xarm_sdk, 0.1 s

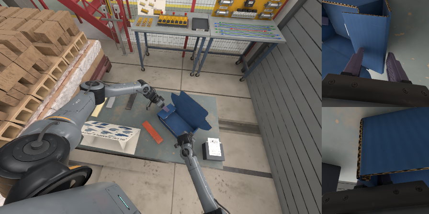R 512 13 28, 50 -9 -86, 12 99 -3, 13. L 549 291 80, 25 -56 -79, 31 82 -48, 50. Base. Head 41 62. Camera 209 43 892, 35 31 -88, 66 -75 0
right.set_servo_cartesian([511.6, 13.5, 27.5, -178.0, 30.5, 174.0])
right.set_gripper_position(121)
left.set_servo_cartesian([548.7, 290.7, 79.9, -148.7, 22.2, 172.4])
left.set_gripper_position(456)
base.move(0.0, 0.0, 0.0)
head.move(41.3, 61.9)

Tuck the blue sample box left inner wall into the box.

right.set_servo_cartesian([509.8, 9.9, 18.7, -174.5, 31.0, 175.0])
right.set_gripper_position(0)
left.set_servo_cartesian([545.4, 276.2, 81.6, -155.5, 21.7, 172.4])
